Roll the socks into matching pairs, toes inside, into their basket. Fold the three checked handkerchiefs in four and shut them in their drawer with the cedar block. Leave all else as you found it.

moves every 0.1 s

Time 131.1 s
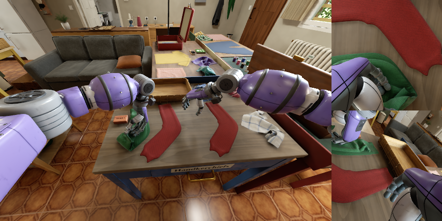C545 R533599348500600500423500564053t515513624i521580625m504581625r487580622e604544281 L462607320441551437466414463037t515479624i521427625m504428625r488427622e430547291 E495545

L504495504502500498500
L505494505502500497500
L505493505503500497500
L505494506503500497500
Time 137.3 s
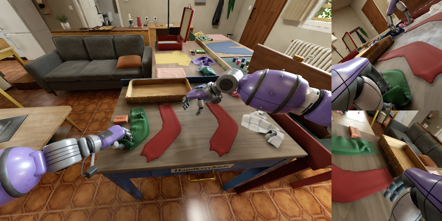C545 R533599348500600500423500564053t515513624i521580625m504581625r487580622e604544281 L457613312517595526447531421012t515470625i521441626m504444626r488448622e380554235 E495545

Lt500494500i500506500m500507499r500506499
Lt500493500i500506500m500507499
Lt500492499i500507499m501505499
Lt500496499i500508499m501502499
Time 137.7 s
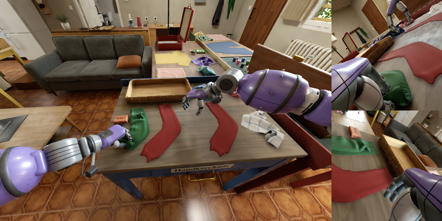C545 R533599348500600500423500564053t515513624i521580625m504581625r487580622e604544281 L457613312517595526447531421007t515468626i522444627m503447627r488452622e380554235 E495545

Lt500492498i499505498m501504498r500501500
Lt501485496i499508497m500506497
Lt501479494i498510496m500508497
Lt502475492i499511495m501509496
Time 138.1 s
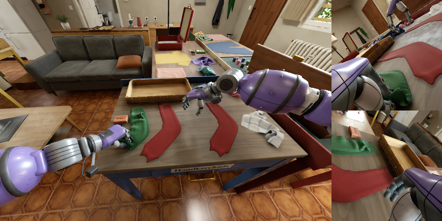C545 R533599348500600500423500564053t515513624i521580625m504581625r487580622e604544281 L457613312517595526447531421004t515468626i521449626m503449627r487452622e380554235 E495545

Lt502474491i499511495
L499503500m501509496
L500500500496499502500
L500496499491498505500
L501493498489498507500
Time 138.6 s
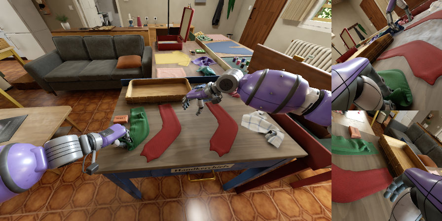C545 R533599348500600500423500564053t515513624i521580625m504581625r487580622e604544281 L457612312514597520447524419004t515468626i521449626m503449627r487452622e380553237 E495545

L502491498488498508500e503492519
L501491498488498508500
L501491498488498508500
L503492499487497507500i499511496
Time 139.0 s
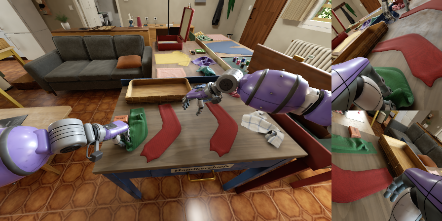C545 R533599348500600500423500564053t515513624i521580625m504581625r487580622e604544281 L457609310502600503448504414004t515468626i521450626m503450627r487453622e382551245 E495545

L504492502486496508500
L505492503486496508500
L505493503485496507500t502473491
L504494503485495507500
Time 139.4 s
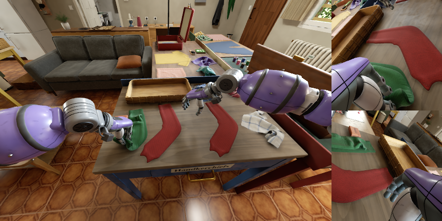C545 R533599348500600500423500564053t515513624i521580625m504581625r487580622e604544281 L459606310493599484453483413003t515468626i523450626m503450627r487453622e388551257 E495545

L504494503486495508500m501509496
L505493502486496508500
L505494503485496508500
L505497505486495507500
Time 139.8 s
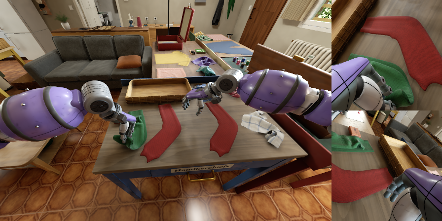C545 R533599348500600500423500564053t515513624i521580625m504581625r487580622e604544281 L460603310483590460464457417003t515469626i523450626m503450627r487453622e396550269 E495545

L505500507487495505500
L504502508487496504500e520497520
L504503508487496505500
L504503508487496505500
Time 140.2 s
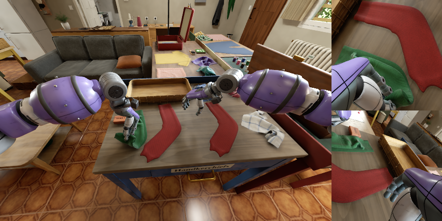C545 R533599347500600500423500564053t515513624i521580625m504581625r487580622e604544281 L462602313480579441473438426003t515468626i523450626m503450627r487453622e405549278 E495545

L504503508487496505500
L504503508487495505500
L505504508487495504500
L504506508488495504500
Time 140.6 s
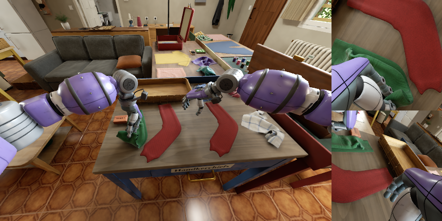C545 R533599348500600500423500564053t515513624i521580625m504581625r487580622e604544281 L464603316480564426483423439003t515468626i523450626m503450627r488453622e416549284 E495545

L503508508489495503500
L503510509489495503500
L503511510490495503500
L502508507493496502500
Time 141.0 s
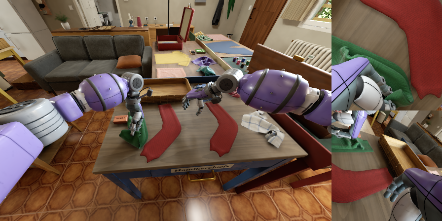C545 R533599347500600500423500564053t515513624i521580625m504581625r487580622e604544281 L465607319484549415491413451003t515468626i523450626m503450627r488453622e427551289 E495545

hold
hold
hold
L500500500500500500500
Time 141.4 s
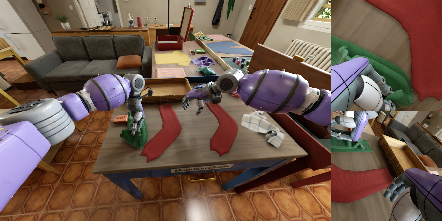C545 R533599348500600500423500564053t515513624i521580625m504581625r487580622e604544281 L466608320485547413492412453003t515468626i523450626m503450627r488453622e429552290 E495545

L501500501
L503501503500499500500
L504501506501498500500
L505501507502498500500
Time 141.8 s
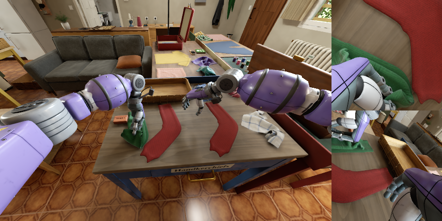C545 R533599348500600500423500564053t515513624i521580625m504581625r487580622e604544281 L467608321486548413493412453003t515468626i523450626m503450627r488453622e431552290 E495545

L505501507502498500500
L504502506502497500500
L504501505
L503501503
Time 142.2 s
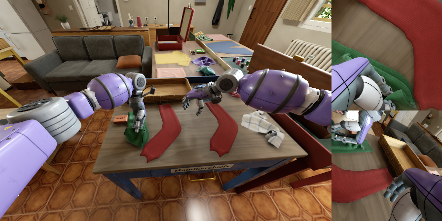C545 R533599348500600500423500564053t515513624i521580625m504581625r487580622e604544281 L469608324489550414494413451003t514468626i523450626m503450627r488453622e433552291 E495545

L501500501
hold
hold
L500499501500499499500t502474492i497509496m501507496r500499500
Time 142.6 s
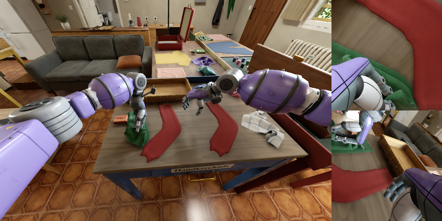C545 R533599348500600500423500564053t515513624i521580625m504581625r487580622e604544281 L469608324489550414494413450003t514468626i523450626m503450627r488453622e433552291 E495545

L500498502t502486495i498499499m501497498r499491501
L500498503500500500500t501503498i500484502m501486500r499478501
L500498503t501513498i500476500m501478499r499475500
L500498502t501516499i500476500m501481499r501482500
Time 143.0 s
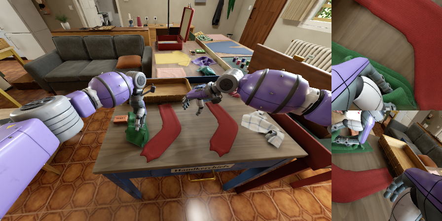C545 R533599347500600500423500564053t515513624i521580625m504581625r487580622e604544281 L469608325490550414494413450024t515474624i521435628m504434626r486431622e434551292 E495545

L500497502i499482498m500486499r501490499
L500497502t500505500i500493498
L501497503
L501496505502500500500t500499500m500498500
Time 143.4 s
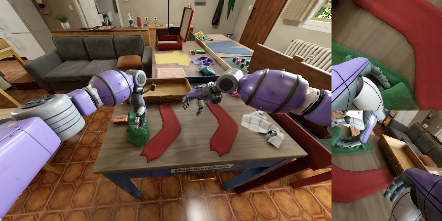C545 R533599347500600500423500564053t515513624i521580625m504581625r487580622e604544281 L469606326490550414494414450043t515483624i521424625m504425625r487425622e435550292 E495545

L500494506504500500500i500501500
L499493507505500499500m499500500
L500492507505500499500m500501500
L500492507504500500500
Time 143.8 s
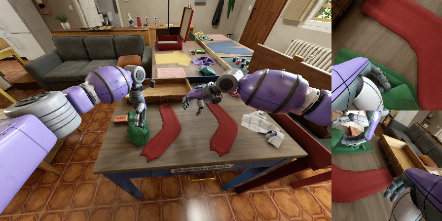C545 R533599348500600500423500564053t515513624i521580625m504581625r487580622e604544281 L469603329490556418493417444042t515482624i521425625m504424625r487425622e434549292 E495545

L500492507505500500500
L500492503509500499500
L499490499513500498500e471493492
L498490497514500498500e469492490
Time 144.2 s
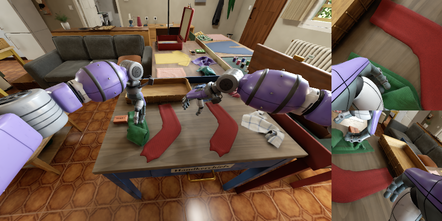C545 R533599348500600500423500564053t515513624i521580625m504581625r487580622e604544281 L469600331491568427492427432042t515482624i521425625m504425625r487425622e427546291 E495545

L498490497514500498500
L499490497514500498500
L499490496514500498500
L498492493515500498500
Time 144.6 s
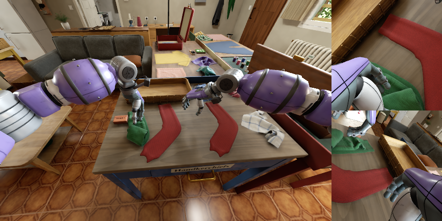C545 R533599347500600500423500564053t515513624i521580625m504581625r487580622e604544281 L468596330493583444490444418042t515482624i521425625m504425625r487425622e416544286 E495545

L498495489516500498500
L499496488516500498500
L499496488517500497500
L499496488517500497500
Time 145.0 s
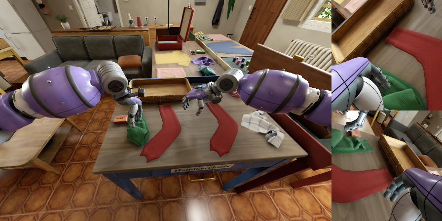C545 R533599347500600500423500564053t515513624i521580625m504581625r487580622e604544281 L468595326496593465489464407042t515482624i521425625m504425625r487425622e404545278 E495545

L499497488516500498500
L499497488516499498500
L499497488516500498500
L499499493509500499500
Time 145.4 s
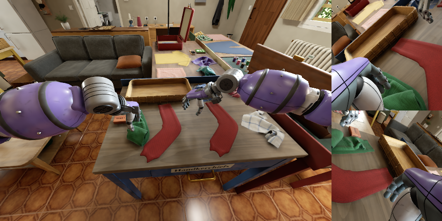C545 R533599348500600500423500564053t515513624i521580625m504581625r487580622e604544281 L468593322499600491488491401042t515482624i521425625m504425625r487425622e397546270 E495545

L499500498503500499500e496498496
hold
L500500500
L500500499500501500500t500503500i500497500m500497500r500496500
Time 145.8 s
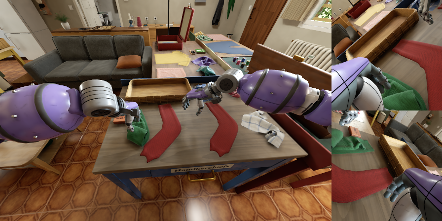C545 R533599347500600500423500564053t515513624i521580625m504581625r487580622e604544281 L467593322500600492488492401042t515482624i521425625m504425625r487425622e396546269 E495545

L499503497504504499500t500506500i500494500m500494500r500493500
L498506495509507498500i500494500r500494500
L498507493511509497500
L498506493511509497500
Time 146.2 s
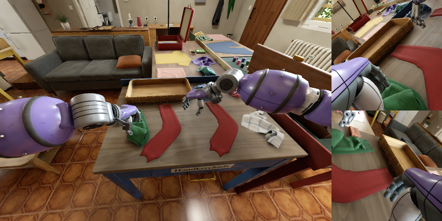C545 R533599348500600500423500564053t515513624i521580625m504581625r487580622e604544281 L467596320502600504477505403053t515487624i521419625m504419625r487418622e392548264 E495545

L498507493511509497500
L498507493511509497500
L498507493512509497500
L498508493511508497500
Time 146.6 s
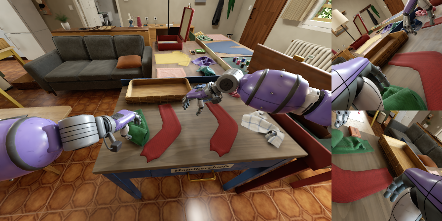C545 R533599348500600500423500564053t515513624i521580625m504581625r487580622e604544281 L466598317508597521465522409053t515487624i521419625m504419625r487418622e386551254 E495545

L498511494508506497500
L499512497505502498500
L499513498503500498500
L499513498503500498500
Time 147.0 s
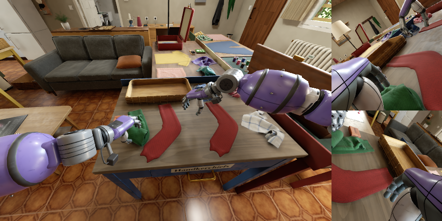C545 R533599347500600500423500564053t515513624i521580625m504581625r487580622e604544281 L466604316512595528463530412053t515487624i521419625m504419625r487418622e384554248 E495545

L499514498504500498500
L499513498503500499500
L499510498502500499500
L500507499e500500500
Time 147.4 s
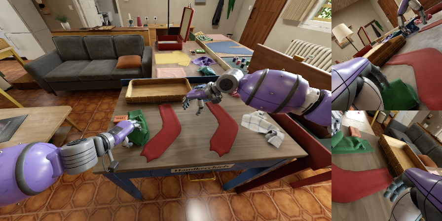C545 R533599347500600500423500564053t515513624i521580625m504581625r487580622e604544281 L466608315514594532463534414053t515487624i521419625m504419625r487418622e384557245 E495545

L500506500e501500502
L500506501
L500506500
L500505500
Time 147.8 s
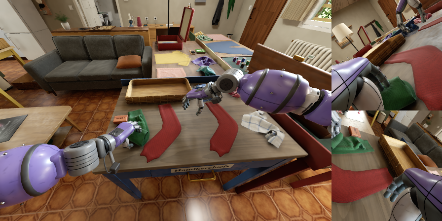C545 R533599347500600500423500564053t515513624i521580625m504581625r487580622e604544281 L466611316514594532463534414053t515487624i521419625m504419625r487418622e384557245 E495545

L500503500
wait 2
L501501501t500494500i500505500m500505500r500505500
hold
L501502502i500505500m500505500r500505500
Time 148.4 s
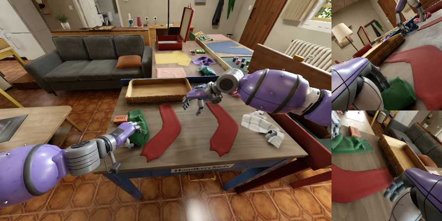C545 R533599347500600500423500564053t515513624i521580625m504581625r487580622e604544281 L466611316514594532463534414046t515484624i521422625m504422625r487422622e385558245 E495545

Lt500496500i500505500m500505500r500505500
L500501501t500496500i500505500m500505500r500505500
L500501501i500505500m500505500r500505500
L501501502t500496500i500505500m500505500r500505500
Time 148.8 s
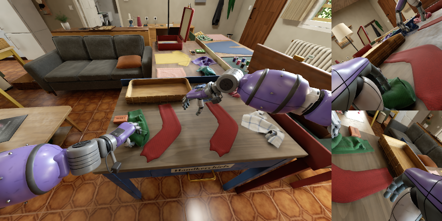C545 R533599347500600500423500564053t515513624i521580625m504581625r487580622e604544281 L466612316514594532463534414037t515479624i521428625m504428625r487427622e385558246 E495545

Lt500496500i500505500m500505500r500505500
L500501502t500496500i500505500m500505500r500506500
Lt500496500i500505500m500505500r500506500
L501501501t500496500i500505500m500505500r500506500
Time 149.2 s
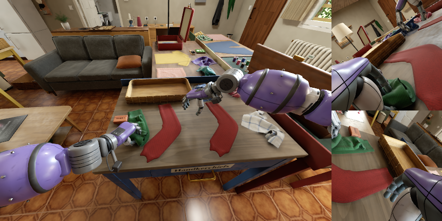C545 R533599347500600500423500564053t515513624i521580625m504581625r487580622e604544281 L466612317514594532463535414027t515475624i521433625m504433625r487433622e385558246 E495545

L501501501t500496500i500505500m500505500r500506500
L501501502t500496500i500506500m500506500r500506500
Lt500495500i500506500m500506500r500506500
L501502501t500495500i500507500m500506500r500506499
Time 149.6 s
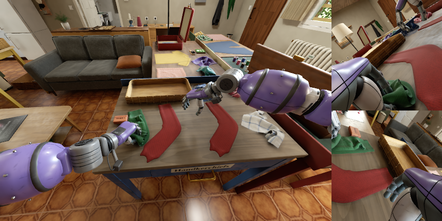C545 R533599347500600500423500564053t515513624i521580625m504581625r487580622e604544281 L467612318514594532463535414019t516472625i521438626m504438626r487440622e386559247 E495545

L501502501t499495500i500507500m500506500r500506499
L500502501t499494500i500508499m500507499r500506500
L500503501t500493500i500509499m500507499r500505500
L500503501t500492500i500509499m500508499r500505500
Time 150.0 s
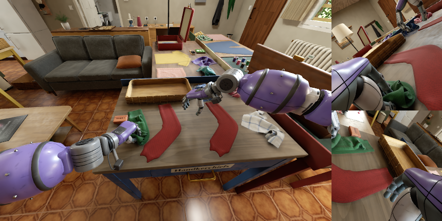C545 R533599348500600500423500564053t515513624i521580625m504581625r487580622e604544281 L467612319514594532463535414011t515469625i522443627m504443626r487446622e386559247 E495545

Lt500493499i500507499m500502499r500506499
Lt501488497i499508497m500505498
Lt501480494i498513496m501508497r501504499
Lt502475491i498515494m501510496
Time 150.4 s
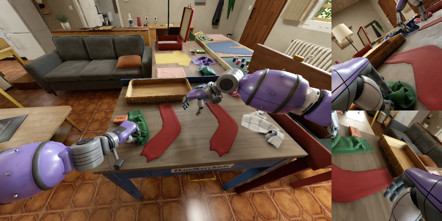C545 R533599347500600500423500564053t515513624i521580625m504581625r487580622e604544281 L467612319514594532463535414005t515466626i521446627m504445626r487451622e386559248 E495545

hold
Lt502477492
L500502499497499501500
L500498498491497503500
L500494496486495505500
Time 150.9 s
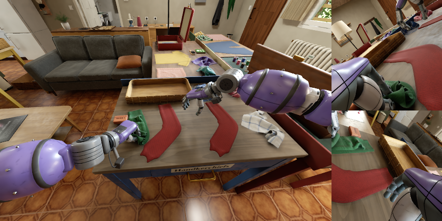C545 R533599347500600500423500564053t515513624i521580625m504581625r487580622e604544281 L467611318512595527464530411004t515465626i521447626m504446626r488451622e386558249 E495545

L501492495485495506500
L502490495485496506500r500502500
L501490495485496505500
L501490496485495505500
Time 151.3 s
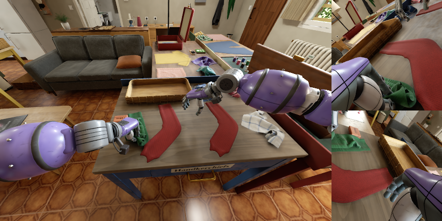C545 R533599347500600500423500564053t515513624i521580625m504581625r487580622e604544281 L467608315503600506469507405003t515465626i521447626m504447626r487452622e389554258 E495545

L501492498486495504500e510489520
L501493500487495503500m500507497e509489518
L501494500487494503500
L501494500487494503500
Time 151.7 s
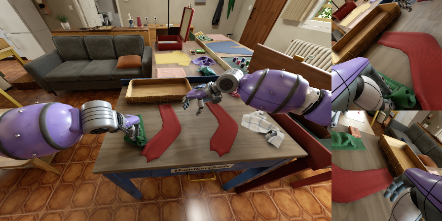C545 R533599347500600500423500564053t515513624i521580625m504581625r487580622e604544281 L467605314498599486477486404003t515465626i521448626m504447626r487452622e393550265 E495545

L501494500487495502500
L501494500487495502500
L501495500488495503500
L501494500488495503500
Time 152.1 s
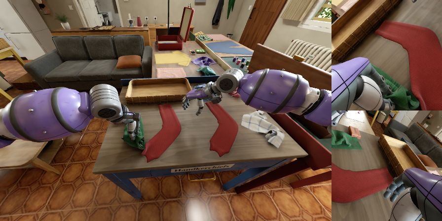C545 R533599347500600500423500564053t515513624i521580625m504581625r487580622e604544281 L468602313496594467486467407002t514465625i521448626m503447626r487453622e398548271 E495545

L501495500487494503500
L500496501487494502500
L500498504487494501500
L500501507487493500500
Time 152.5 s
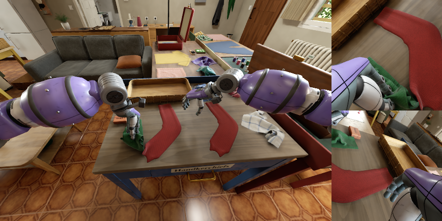C545 R533599347500600500423500564053t515513624i521580625m504581625r487580622e604544281 L468600313498586449495449414002t514465625i521448626m503447626r487453622e403547276 E495545

L500503508486493500500
L500503507486493500500
L499503507486493500500
L499503507487492499500e513499509
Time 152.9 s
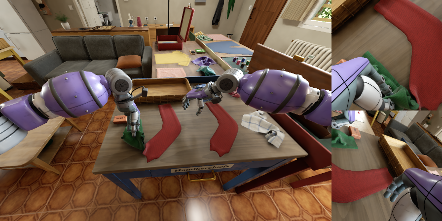C545 R533599347500600500423500564053t515513624i521580625m504581625r487580622e604544281 L468601315504573432503432427002t514464625i521448626m503447626r487453622e409548281 E495545

L499503507487492499500
L498503508488493500500
L498506508490494500500
L498507508493495499500
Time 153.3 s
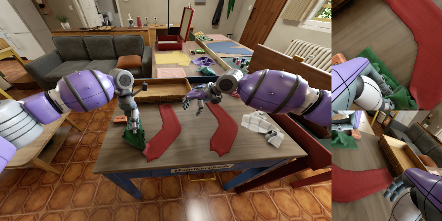C545 R533599348500600500423500564053t515513624i521580625m504581625r487580622e604544281 L468602318513560421510420441001t514464625i521448626m503447626r487453622e415549284 E495545

L498508508495495499500
L498508508495495499500
L497508508494494499500
L498506507495495499500
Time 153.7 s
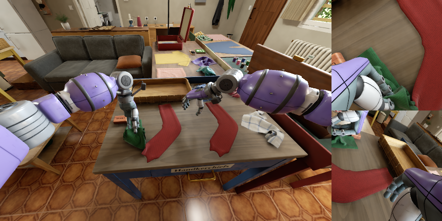C545 R533599348500600500423500564053t515513624i521580625m504581625r487580622e604544281 L467605321520553417512415448001t514464625i521448626m503447626r488453622e419551286 E495545

L499503503
hold
hold
hold
